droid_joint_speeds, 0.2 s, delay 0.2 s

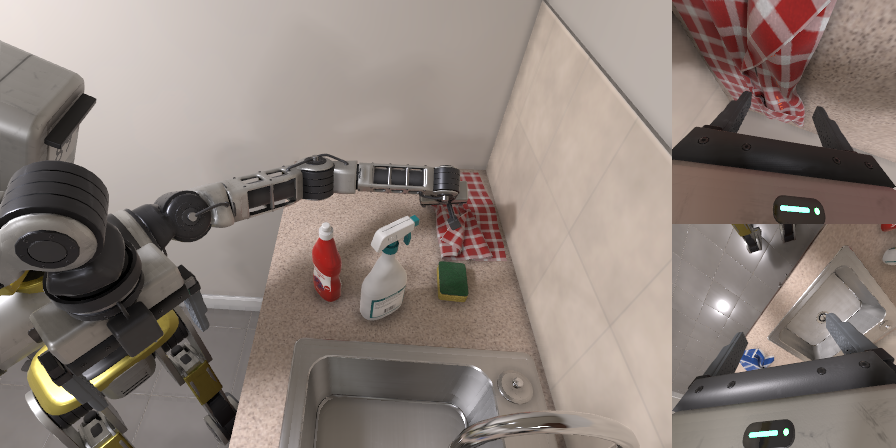R joints 153 0 -113 67 -25 100 -120, 341 37 410, 0 0 -100, 0 100 0, 110. L joints 33 77 -22 46 -141 81 -85, 277 817 64, -22 55 -81, -79 -58 -18, 86. Torso joints 445. Base. Camera 623 20 822, -47 51 -72, 73 68 0

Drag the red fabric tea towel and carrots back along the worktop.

[0.00, -0.01, 0.00, -0.01, 0.00, 0.00, 0.00, 0.00, 0.39, -0.29, -0.13, -0.59, -0.29, -0.30, -0.24, 0.22, 0.000, 0.000, 0.000, 0.00]
